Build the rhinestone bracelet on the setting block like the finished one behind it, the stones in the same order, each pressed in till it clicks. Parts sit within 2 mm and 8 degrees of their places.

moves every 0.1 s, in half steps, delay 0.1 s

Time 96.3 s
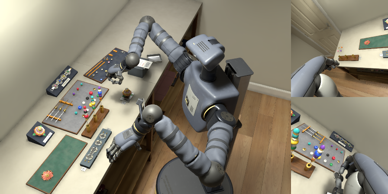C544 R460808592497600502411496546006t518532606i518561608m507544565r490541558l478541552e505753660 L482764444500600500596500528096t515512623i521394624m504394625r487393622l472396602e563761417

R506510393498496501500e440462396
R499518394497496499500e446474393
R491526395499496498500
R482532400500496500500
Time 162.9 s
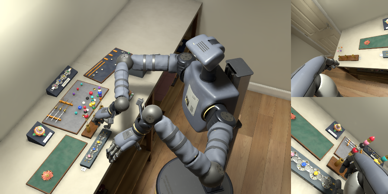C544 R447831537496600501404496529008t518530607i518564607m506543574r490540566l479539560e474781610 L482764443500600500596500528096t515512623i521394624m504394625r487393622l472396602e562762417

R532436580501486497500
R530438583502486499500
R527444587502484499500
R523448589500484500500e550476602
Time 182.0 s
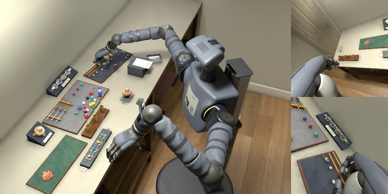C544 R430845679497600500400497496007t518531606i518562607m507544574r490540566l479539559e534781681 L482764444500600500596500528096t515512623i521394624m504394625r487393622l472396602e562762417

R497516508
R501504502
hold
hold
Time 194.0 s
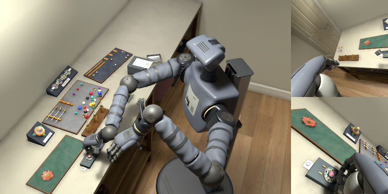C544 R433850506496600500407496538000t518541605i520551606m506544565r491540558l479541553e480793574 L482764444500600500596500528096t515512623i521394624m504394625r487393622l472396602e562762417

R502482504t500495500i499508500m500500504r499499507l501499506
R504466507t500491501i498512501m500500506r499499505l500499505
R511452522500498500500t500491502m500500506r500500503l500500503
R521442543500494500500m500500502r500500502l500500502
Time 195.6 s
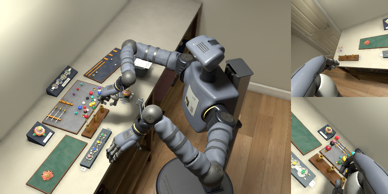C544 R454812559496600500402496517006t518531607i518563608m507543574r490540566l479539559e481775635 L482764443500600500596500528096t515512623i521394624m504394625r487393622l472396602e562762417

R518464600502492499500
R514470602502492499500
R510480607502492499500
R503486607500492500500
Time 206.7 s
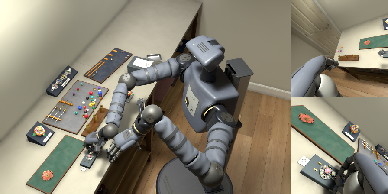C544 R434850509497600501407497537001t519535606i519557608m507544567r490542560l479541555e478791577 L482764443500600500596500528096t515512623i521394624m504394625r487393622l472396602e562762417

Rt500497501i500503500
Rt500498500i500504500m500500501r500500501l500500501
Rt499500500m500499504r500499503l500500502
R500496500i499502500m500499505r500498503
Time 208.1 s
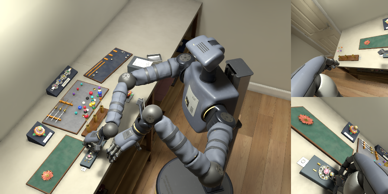C544 R434849509497600501407497537000t518536607i519558608m507543574r490540566l479539559e478790578 L482764443500600500596500528096t515512623i521394624m504394625r487393622l472396602e562762417

Ri500495500
Rt500501500i500496500
Rt500503500
Rt500504500
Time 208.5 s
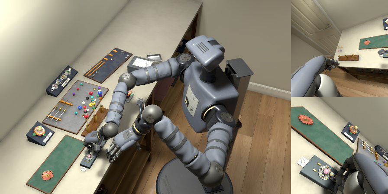C544 R434849509497600501407497537000t518538607i519552608m507543574r490540566l479539560e478790578 L482764443500600500596500528096t515512623i521394624m504394625r487393622l472396602e562762417

R500502500t500502499i500499499
R501504502t500502498i501496498m499500499r500500499l500500499
R501508502m500500497r500500497l500500498
R501512502m500500497l500500497
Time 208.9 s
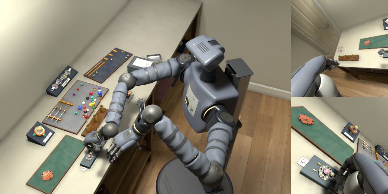C544 R434849509497600501407497537000t517540606i519552608m506543574r490540566l479539559e478791578 L482764443500600500596500528096t515512623i521394624m504394625r487393622l472396602e562762417

R501514502m500500497r500500497
R502518499t501508496i501493496r500501498l500501498
R502520499t502513493i502488493m500500497r500501498l500501498
Rt502516491i502486491m500500497r500500497l500501498
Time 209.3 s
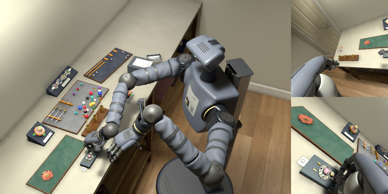C544 R434850509496600501407496537000t517540605i520550606m506543570r490540562l479540556e478791578 L482764444500600500596500528096t515512623i521394624m504394625r487393622l472396602e562762417

Rm500500497r500500497l500501498
Rm500500497l500501498
Rm500500497r500501497l500501498
R501508502t503513493i502488493m500500499r500500499l500500499
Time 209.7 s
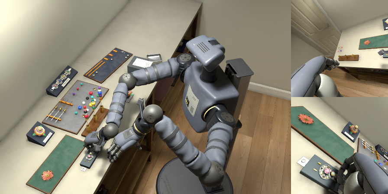C544 R434850509496600500407496537000t517541605i520550606m506543566r490540559l478541553e478791578 L482764444500600500596500528096t515512623i521394624m504394625r487393622l472396602e562762417

R501496502t501504497i500498497m500500504r500500502l500500502
R501482502t501494501i499508500m500499507r500499504l501498505
R499466503t500491501i498512501m500500504l501497505
R495448509t500491502m500500502r500500502e495466512
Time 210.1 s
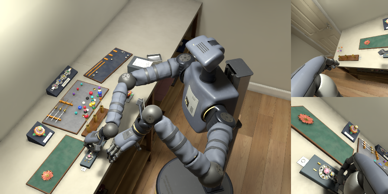C544 R434849509497600501407497537000t517540605i519553606m506543569r490540560l478541555e478791578 L482764443500600500596500528096t515512623i521394624m504394625r487393622l472396602e562762417

R489428514m500500502r500500502l500499502
R485414520r500500502
R481408529m500500502r500500502l500500501
R478404537m500501502r500500502
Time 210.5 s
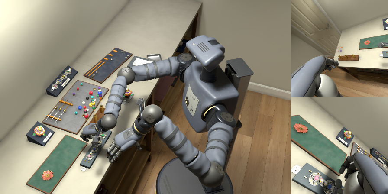C544 R432834512497600501407497537006t517531607i518562608m506543572r490540563l479539559e477783581 L482764443500600500596500528096t515512623i521394624m504394625r487393622l472396602e562762417

R479406544r500500502e495446536
R478410551500502500500
R477414558
R477424567
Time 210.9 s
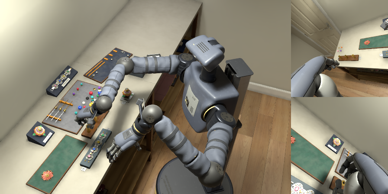C544 R427814522497600501407497538007t517531607i518563608m507543574r490540566l479539559e475772589 L482764443500600500596500528096t515512623i521394624m504394625r487393622l472396602e562762417

R477432576
R479446586500502500500e504474572
R484460595e506482581
R487476602e508492585
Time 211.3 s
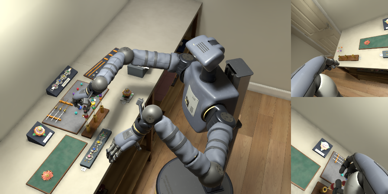C544 R423799538497600501408497538007t517531607i518563608m507543574r490540566l479539559e476765603 L482764443500600500596500528096t515512623i521394624m504394625r487393622l472396602e562762417

R491490605502502499500e513498587
R494502605502504499500
R497510604
R500516605500502500500
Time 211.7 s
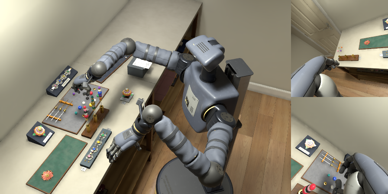C544 R420796561497600501408497540007t517531607i518563608m507543574r490540566l479539559e478765622 L482764444500600500596500528096t515512623i521394624m504394625r487393622l472396602e562762417

R502520604500504500500
R506522604500504500500e539514584
R507524601500504500500
R510524602
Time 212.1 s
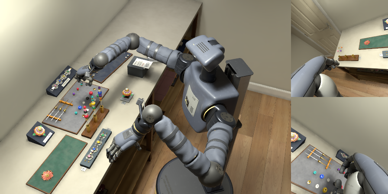C544 R421800584496600501409496542007t517531607i518563608m507543574r490540566l479539559e485769641 L482764444500600500596500528096t515512623i521394624m504394625r487393622l472396602e562762417

R510524602500504500500
R512522603500506500500
R516518601
R519518602502504499500
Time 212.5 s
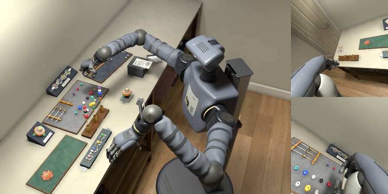C544 R423805606496600501411496545007t517531607i518563608m507543574r490540566l479539559e496774657 L482764444500600500596500528096t515512623i521394624m504394625r487393622l472396602e562762417

R519516602502506499500e561506552
R520516601500506500500
R523516602500506500500
R523520602500506500500
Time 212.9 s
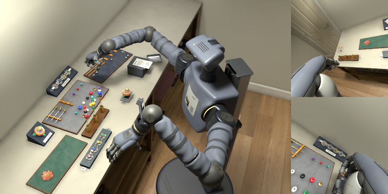C544 R427809629497600502412496548007t517531607i518563608m507543574r490540566l479539559e510776670 L482764444500600500596500528096t515512623i521394624m504394625r487393622l472396602e562762417

R522520600500506500500
R524522600500506500500
R524524600500508500500
R524526600500508500500
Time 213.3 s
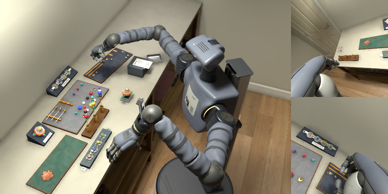C544 R432813651497600502415496552007t517531607i518563608m507543574r490540566l479539559e524779678 L482764444500600500596500528096t515512623i521394624m504394625r487393622l472396602e562762417

R523532598500506500500
R522538596500506500500
R521542594500508500500
R519546593500508500500e535506507
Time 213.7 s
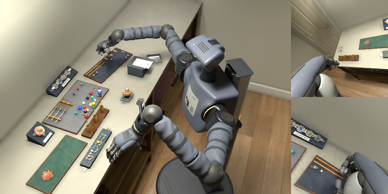C544 R437820673497600501417497556007t517531607i518563608m507543574r490540566l479539559e536780682 L482764444500600500596500528096t515512623i521394624m504394625r487393622l472396602e562762417

R517552590502508499500e529506506
R518556587503506501500e522506505 Le497502499
R517558585501506502500
R515560577500506500500
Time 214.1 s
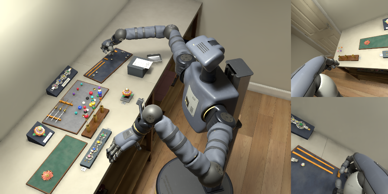C544 R441832693498600502421497561007t517531607i518563608m507543574r490540566l479539559e543781683 L482764444500600500596500528096t515512623i521394624m504394625r487393622l472396602e562763417

R515562566500506500500
R508552547
R505542529
R503526512
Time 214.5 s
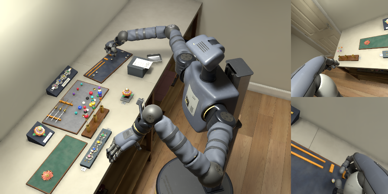C544 R444844707497600502423497564007t517531607i518563608m507543574r490540566l479539559e543781683 L482764444500600500596500528096t515512623i521394624m504394625r487393622l472396602e562763417

R502510504
hold
hold
hold
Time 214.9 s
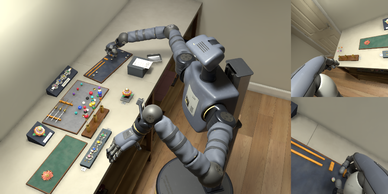C544 R444848709497600502423496564007t517531607i518563608m507543574r490540566l479539559e543781683 L482764444500600500596500528096t515512623i521394624m504394625r487393622l472396602e562763417

hold
R499510498
R501522497
R501526497
R500524500
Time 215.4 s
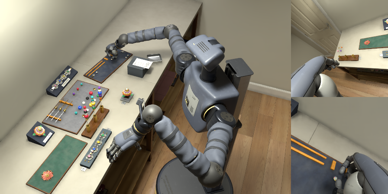C544 R444851709497600502423497564007t517531607i518563608m507543574r490540566l479539559e542781683 L482764444500600500596500528096t515512623i521394624m504394625r487393622l472396602e562763417

R500518500
R500512500
R500506500
R500502500
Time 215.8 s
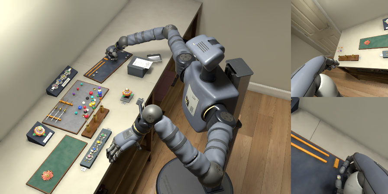C544 R444855708497600502423497564007t517531607i518563608m507543574r490540566l479539559e541781683 L482764444500600500596500528096t515512623i521394624m504394625r487393622l472396602e562763417

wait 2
Rt500505500i500495501
hold
Ri501495500
Ri501494499
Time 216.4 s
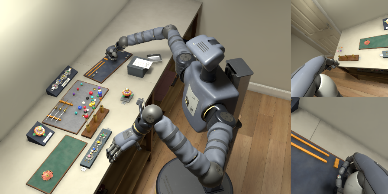C544 R444855709497600502423496564002t517535607i518559609m507543574r490540566l479539559e540781683 L482764444500600500596500528096t515512623i521394624m504394625r487393622l472396602e562763417

Rt500499499i500497498
Rt501501497i501496497m500500497r500501498l500501498
Ri501498498r500500497l501501497
Rt501504498i501497499m500500497r500500497
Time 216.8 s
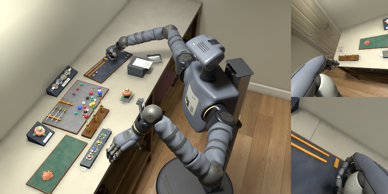C544 R444855708497600502423496564001t517534606i519556607m507544573r490540565l478539559e541781683 L482764443500600500596500528096t515512623i521394624m504394625r487393622l472396602e562763417

Rm500500497r500500497l501501498
Rt500503499i500496499m500500497r500500497l500500498
Rm500500497r500500497l500500498
R500500500
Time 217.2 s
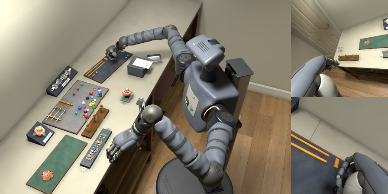C544 R444855708497600502423496564000t518535606i519556608m507544569r490540561l479540555e541781683 L482764443500600500596500528096t515512623i521394624m504394625r487393622l472396602e562763417

R500494500m500500497r500501498l500501498
R501484497
R499470494
R496454478t500504498m500501499r499501499
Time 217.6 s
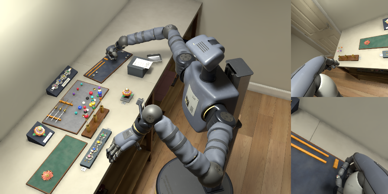C544 R444853708497600502423497564000t518534606i519556608m507544565r491541559l479541553e541781683 L482764444500600500596500528096t515512623i521394624m504394625r487393622l472396602e562763417

R491440455500498500500
R490432438500496500500
R487432424500494500500
R485434414500492500500
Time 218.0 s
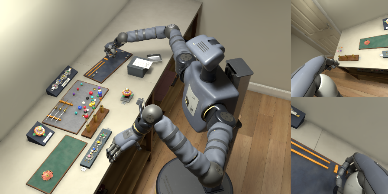C544 R443841700497600502422496563001t518535606i519556608m507545564r490542558l479541553e544781683 L482764444500600500596500528096t515512623i521394624m504394625r487393622l472396602e562762417

R480440409499492498500
R480444409499492498500
R479450406500492500500
R478454404500494500500
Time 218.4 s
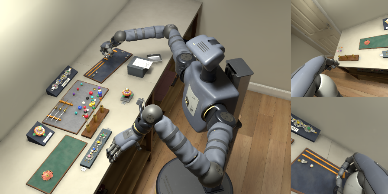C544 R439827680497600502419496558001t518535606i519556608m507545564r490542558l479541553e540780683 L482764444500600500596500528096t515512623i521394624m504394625r487393622l472396602e562762417

R477458402500492500500
R474462401499492498500
R473466400499492498500
R472470398500494500500
